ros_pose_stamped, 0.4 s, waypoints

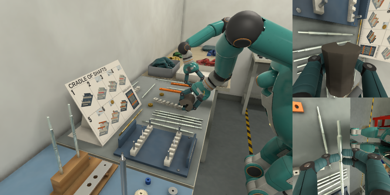R 479 -112 118, -40 2 -91, -91 2 40, 3, tips 0 -11 130, 12 8 130, -12 9 130. L 502 159 118, 64 1 -77, 77 0 64, 10, tips 0 15 146, 12 -12 147, -12 -12 147. Base. Camera 370 991 554, 33 -84 -43, -93 -37 1
right_pose: {position: {x: 0.4794, y: -0.1124, z: 0.1177}, orientation: {x: 0.684, y: -0.699, z: -0.151, w: 0.141}}
right_gripper: {position: 0.0026}
right_thumb: {thumb_x: 0.0000, thumb_y: -0.0112, thumb_z: 0.1296}
right_index: {index_x: 0.0115, index_y: 0.0083, index_z: 0.1303}
right_middle: {middle_x: -0.0115, middle_y: 0.0087, middle_z: 0.1301}
left_pose: {position: {x: 0.5022, y: 0.1588, z: 0.1178}, orientation: {x: 0.665, y: 0.666, z: 0.243, w: 0.236}}
left_gripper: {position: 0.0096}
left_thumb: {thumb_x: 0.0000, thumb_y: 0.0147, thumb_z: 0.1457}
left_index: {index_x: 0.0115, index_y: -0.0123, index_z: 0.1468}
left_middle: {middle_x: -0.0115, middle_y: -0.0117, middle_z: 0.1470}
base: {forward: 0.0000, left: 0.0000, turn_left: 0.000}

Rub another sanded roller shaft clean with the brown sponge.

right_pose: {position: {x: 0.4460, y: -0.1592, z: 0.0590}, orientation: {x: 0.708, y: -0.706, z: -0.025, w: 0.021}}
right_gripper: {position: 0.0000}
right_thumb: {thumb_x: 0.0000, thumb_y: 0.0053, thumb_z: 0.1188}
right_index: {index_x: 0.0115, index_y: -0.0051, index_z: 0.1217}
right_middle: {middle_x: -0.0115, middle_y: -0.0080, middle_z: 0.1165}
left_pose: {position: {x: 0.5448, y: 0.2199, z: 0.1790}, orientation: {x: 0.689, y: 0.691, z: 0.157, w: 0.151}}
left_gripper: {position: 0.0643}
left_thumb: {thumb_x: 0.0000, thumb_y: 0.0425, thumb_z: 0.1447}
left_index: {index_x: 0.0115, index_y: -0.0424, index_z: 0.1457}
left_middle: {middle_x: -0.0115, middle_y: -0.0417, middle_z: 0.1459}
base: {forward: 0.0001, left: -0.0002, turn_left: 0.000}
